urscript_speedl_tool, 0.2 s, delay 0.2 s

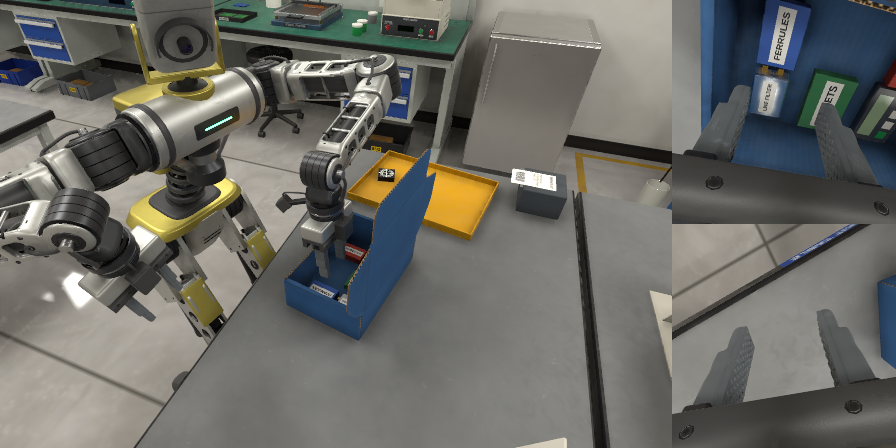R -276 514 436, 16 96 24, 54 -28 79, 50. L -2 590 597, 10 99 -6, 51 0 86, 51. Base. Camera 702, 0 64 77, 100 -1 0

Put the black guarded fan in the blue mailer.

speedl(in_tool([0.000, 0.000, 0.000, 0.00, 0.00, 0.00]), a=5) # right
rq_move(140) # right
speedl(in_tool([0.005, 0.226, -0.009, -0.02, 0.01, -0.07]), a=5) # left
rq_move(136) # left
set_base([0.000, 0.000, 0.00])
